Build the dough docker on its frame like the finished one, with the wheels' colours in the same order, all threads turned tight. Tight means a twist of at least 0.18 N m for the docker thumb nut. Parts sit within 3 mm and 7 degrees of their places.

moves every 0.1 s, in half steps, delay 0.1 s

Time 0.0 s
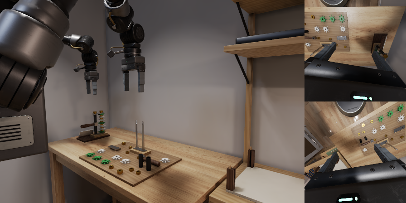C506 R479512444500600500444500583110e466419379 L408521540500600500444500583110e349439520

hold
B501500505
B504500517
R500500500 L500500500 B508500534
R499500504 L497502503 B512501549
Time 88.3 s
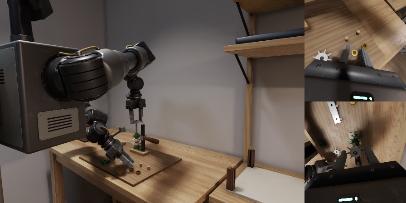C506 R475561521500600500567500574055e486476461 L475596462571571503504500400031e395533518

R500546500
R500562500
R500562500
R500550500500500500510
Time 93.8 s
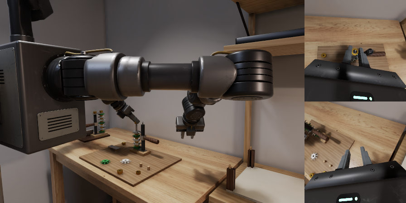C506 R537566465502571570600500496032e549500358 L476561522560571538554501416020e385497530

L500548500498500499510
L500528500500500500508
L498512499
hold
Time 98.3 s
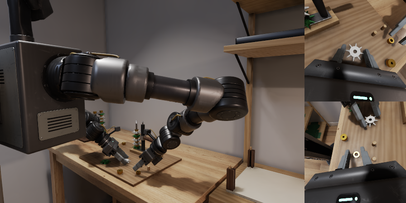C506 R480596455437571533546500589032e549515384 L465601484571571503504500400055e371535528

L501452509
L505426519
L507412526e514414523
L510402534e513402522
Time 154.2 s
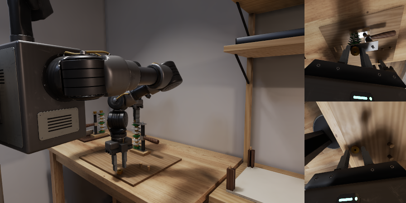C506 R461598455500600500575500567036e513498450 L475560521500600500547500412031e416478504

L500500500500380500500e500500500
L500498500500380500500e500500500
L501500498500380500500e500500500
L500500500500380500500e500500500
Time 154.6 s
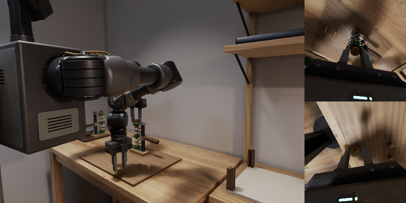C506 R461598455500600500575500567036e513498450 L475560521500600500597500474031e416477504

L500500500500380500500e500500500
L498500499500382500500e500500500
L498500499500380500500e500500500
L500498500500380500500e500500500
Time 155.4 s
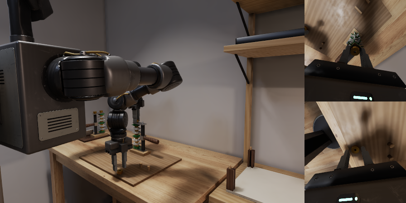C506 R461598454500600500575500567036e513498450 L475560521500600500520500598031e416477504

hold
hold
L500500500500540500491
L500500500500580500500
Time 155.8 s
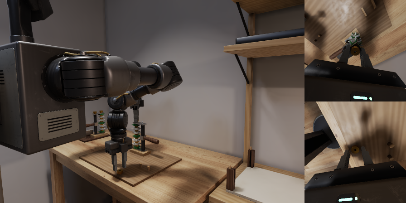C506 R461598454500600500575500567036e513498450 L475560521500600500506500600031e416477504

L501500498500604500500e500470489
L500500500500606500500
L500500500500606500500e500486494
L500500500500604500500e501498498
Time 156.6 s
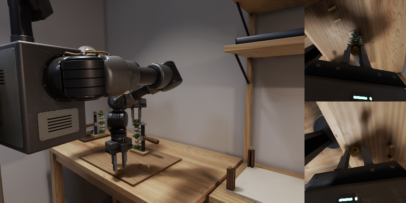C506 R461598455500600500575500567036e513498450 L475560521500600500598500517025e416473502

L500500500500586500500e499504502
L500500500500568500500
L500500500500556500500
L500500500500554500500e500500500
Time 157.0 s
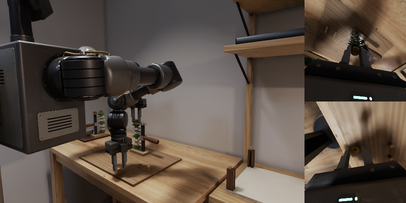C506 R461598455500600500575500567036e513498450 L475560521500600500591500459025e416473502

L500500500500554500500
L500500500500554500500
L500500500500554500500e497500501
L500500500500552500500
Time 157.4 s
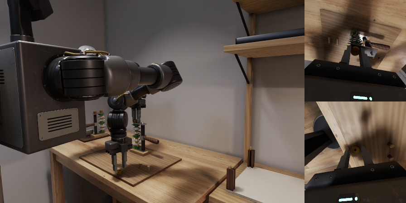C506 R461598455500600500575500567036e513498450 L475560521500600500569500428025e416472502

L500500500500540500500e499506504
L500500500500490500500e500500500
hold
hold
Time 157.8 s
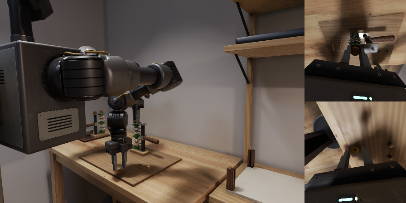C506 R461598455500600500575500567036e513498450 L475560521500600500553500415025e416473502

hold
hold
L500500500500512500490
L500500500500524500500e499504502
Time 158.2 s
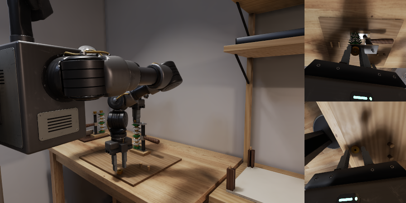C506 R461598454500600500575500567036e513498450 L475560521500600500559500419025e416472502

L500500500500532500500
L500500500500532500500
L498500499500522500500
hold
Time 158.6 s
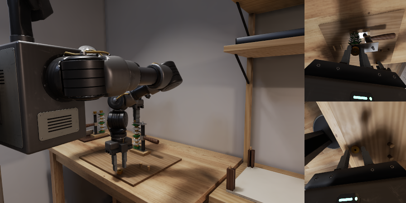C506 R461598454500600500575500567036e513498450 L475560521500600500542500409025e416473502

hold
L500500500500502500510
L500500500500502500508
hold
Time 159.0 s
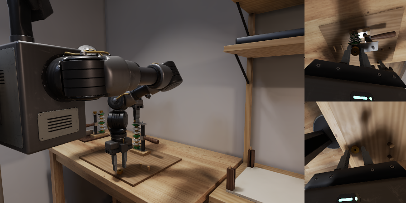C506 R461598455500600500575500567036e513498450 L475560521500600500540500408025e416472502

hold
hold
hold
R500510500 L487476506501500496500
R500518500 L470458511503498493500
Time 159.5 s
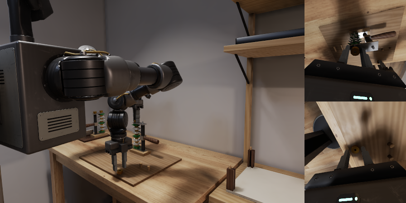C506 R461598455500600500575500567036e513498450 L475560521500600500539500408033e416472502

R498520499 L438462527506498485500
R496516499 L409486539508498480500
R497512501 L391504545510498474500
R499508502500500500480 L391514545511496472500
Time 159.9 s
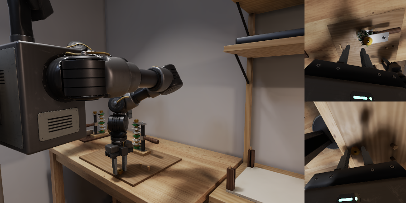C506 R461601454500600500575500567036e513501450 L462555527511599505540500409033e399464514

R500504500 L395518542513496473500
L393518541513496473500
R501502498 L393518541512498475500
L390518542512498475500
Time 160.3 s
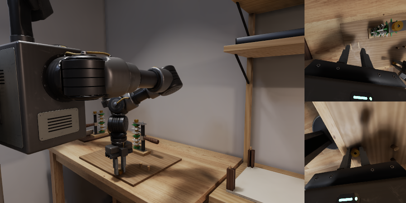C506 R461602455500600501575500567025e514502450 L440558536529595514543500410033e369465529

L391520545513498473500e339538519
L392520543513496473500e330558509
L392518543513496473500e321578495
R500498500 L392516543512496475500
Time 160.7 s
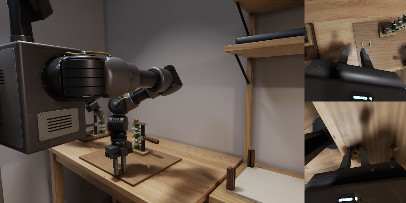C506 R461602454500600500575500567025e514502450 L419562544546586523545500411033e336473534

R501478503 L391516545512498475500
R504452510 L397516541512498475500
R512426524500498500500 L413512534513498479500
R516412535500496500500 L436508524509498484500
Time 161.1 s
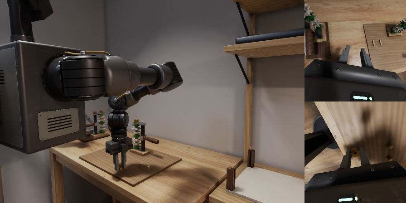C506 R462596456500600500574500567025e514499449 L398565553559575531546500411033e302489527

R523406546500496500500 L469504513
R528410554500496500500e506416479 L491502505
R531414562500496500500e502424479
R531420567500496500500e499432480
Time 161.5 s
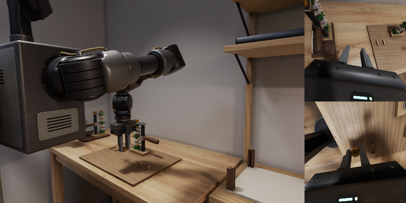C506 R466578465500600501572500569025e516482446 L392566556563571533547500412033e291494521

R532422571500496500500
R532426575500496500500
R535432579500496500500
R538438582
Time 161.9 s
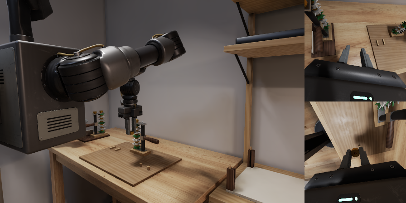C506 R473563480500600500571500571025e516470442 L392566555563571533547500412033e291494521

R540446587501496498500
R540454589501496498500
R541466590501496498500
R540482587
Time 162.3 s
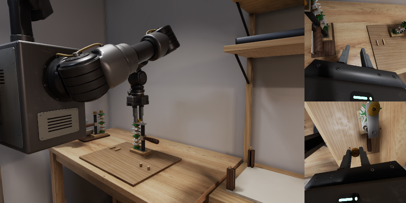C506 R481552497500600500569500573025e510465444 L393566555562571533547500412033e291494521

R531504567502498501500
R520520542
R511520520501498498500
R505510509
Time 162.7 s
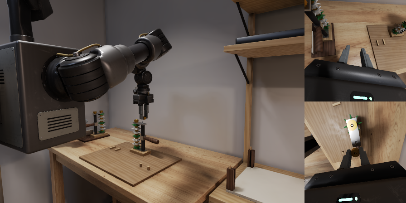C506 R486553509499600500568500574025e503467450 L392566556563571533547500412033e291494521

hold
hold
hold
L500500500
hold
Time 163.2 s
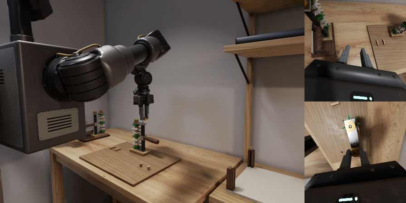C506 R487554509500600500567500574025e501467451 L392566556563571533547500412033e291494521

R500500500
hold
hold
R498500499
R497502503
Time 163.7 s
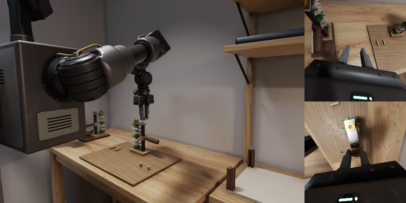C506 R487554510500600500567500574025e501468451 L392566556563571533547500412033e291494521

R494502504
R493502506
R493502508
R493502508
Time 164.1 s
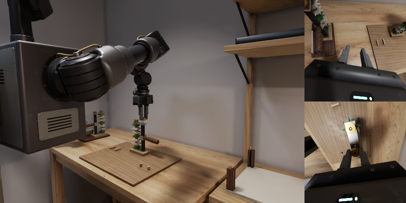C506 R485555511500600500567500574025e500468452 L392566556563571533547500412033e291494521

R493502506
R494502504
R496504505
R497508503
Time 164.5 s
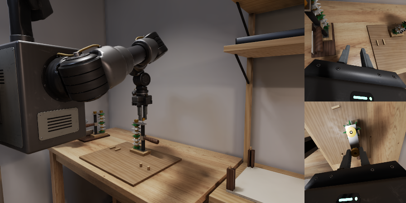C506 R484555512500600500567500574025e499469453 L392566556563571533547500412033e291494521

R499510502
R500512500
R501512498
R501512498
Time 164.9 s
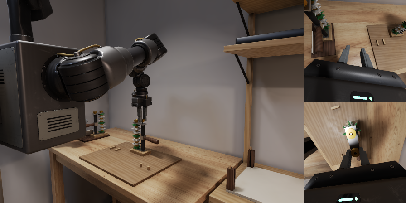C506 R484557512500600500567500574025e498470454 L392566556563571533547500412033e291494521

R501510498
R500510500
R500510500
R500500500
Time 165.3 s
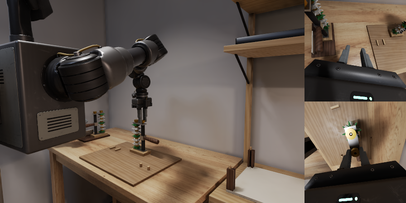C506 R484558512500600500567500574025e499471454 L392565555563571533547500412033e291494521

hold
hold
hold
hold
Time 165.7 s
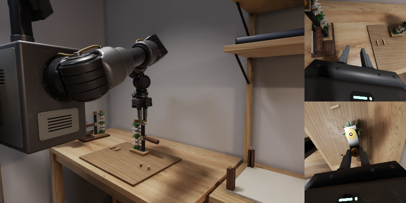C506 R484558512500600500567500574025e499471454 L392566556563571533547500412033e291494521

hold
R500500500500546500507
R500500500500594500500e504510501
R500500500502620501500e504506501
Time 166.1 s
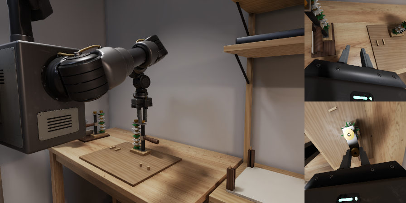C506 R484558512500600500580500560025e499472454 L392566556563571533547500412033e291494521

R500500500500622500500e500502500
R500500500500622500500e500502500
R500500500500624500500e498498499
R500500500500624500500e500500500
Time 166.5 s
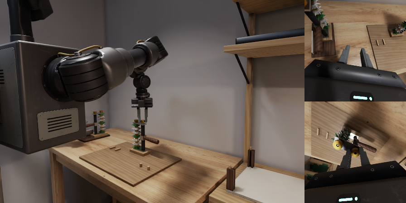C506 R484558512500600500598500480025e499472454 L392566556563571533547500412033e291494521

R500500500500622500500e500500500
R500500500500622500500e501498498
R500500500500622500500e503502499
R500500500500624500500e503502499
